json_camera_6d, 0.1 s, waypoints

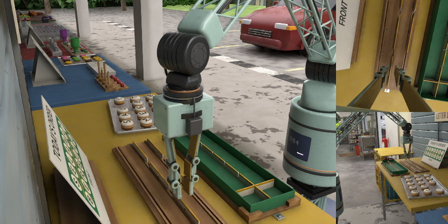R 37 188 801, 1 93 37, 90 -17 41, 20. Camera 532, -1 -93 -36
{"arm": {"position": [0.037, 0.188, 0.801], "rotation": [-0.444, -0.323, 0.836, 0.896, -0.173, 0.409], "gripper": 0.020}}

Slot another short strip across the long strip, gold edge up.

{"arm": {"position": [0.036, 0.190, 0.801], "rotation": [-0.432, -0.324, 0.842, 0.902, -0.162, 0.401], "gripper": 0.020}}
